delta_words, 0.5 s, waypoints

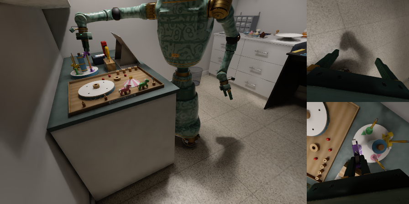R -535 235 1134, -5 98 -19, -94 2 33, 16. L 622 691 1061, 33 89 -32, -10 -31 -95, 110. Base. Camera 1233, -4 55 83, 100 6 0

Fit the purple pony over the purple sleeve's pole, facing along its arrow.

R right 1 down 55 away 1 close 6 B500500500
